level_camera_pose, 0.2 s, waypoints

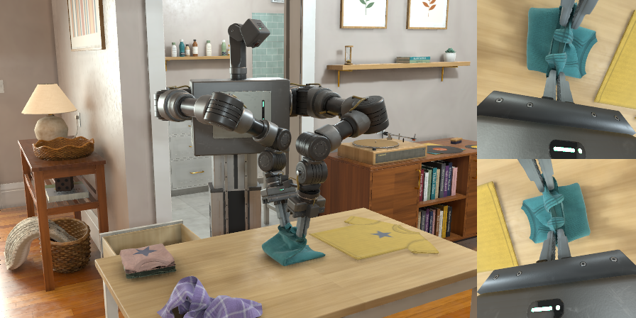R 144 544 1564, 18 93 -33, -89 0 -46, 7. L 189 547 1479, -11 97 20, 89 0 46, 5. Base. Camera 1445, 0 21 98, 100 1 0
R536636641518593467411500454007 L547637620489597520589500546005 B500500500

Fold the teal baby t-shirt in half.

R541641644517593469411501454007 L552642622488597523589500546000
